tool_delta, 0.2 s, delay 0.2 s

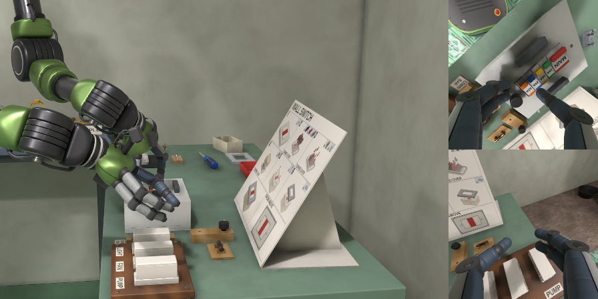R -95 324 990, 80 57 -16, -20 0 -98, 37, tips 0 -28 145, 12 27 146, -12 26 146. L -157 370 1275, 17 96 22, 55 -28 79, 41, tips 0 30 145, 12 -28 146, -12 -28 146. Base. Camera 468, 0 22 98, 100 -2 0

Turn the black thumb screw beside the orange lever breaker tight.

R500503502500500500501t500500500i500500500m500500500 L452510504500501500501t500500500i500499500m500499500
